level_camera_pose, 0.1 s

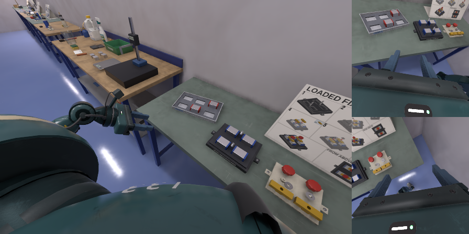R 503 234 -153, 39 89 24, 52 0 -85, 110. L -112 373 335, 77 56 32, 38 0 -92, 54. Base. Head 25 46. Camera 575, 0 72 70, 100 0 0
R626559212539589524552500415110 L472593334577556532538500408054 B500500500 E500500

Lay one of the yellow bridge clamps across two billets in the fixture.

B501475537 E499500
